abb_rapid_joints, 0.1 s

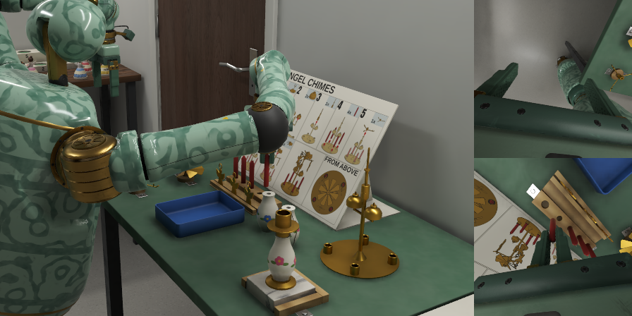R joints 117 22 -87 80 -124 121 142, 595 -104 110, 0 0 -100, -82 57 0, 11. L joints 27 133 4 121 164 -96 54, 390 366 202, 0 0 -100, 0 -100 0, 110. Torso joints 166. Base. Camera -239 -1266 636, 51 79 -35, 84 -54 1
T_ROB_R: MoveAbsJ [117.1,22.3,-86.9,80.1,-123.7,121.2,141.9], vmax, fine, tool0;
T_ROB_R: g_MoveTo 10.6;
T_ROB_L: MoveAbsJ [27.0,133.5,3.5,121.1,163.6,-96.2,53.8], vmax, fine, tool0;
T_ROB_L: g_MoveTo 110.0;
Set_torso [165.7];
Set_base [0.0,0.0,0.0];

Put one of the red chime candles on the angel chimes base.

T_ROB_R: MoveAbsJ [121.3,24.7,-90.0,75.9,-121.6,122.3,127.1], vmax, fine, tool0;
T_ROB_R: g_MoveTo 0.4;
Set_base [0.0,-0.1,0.0];
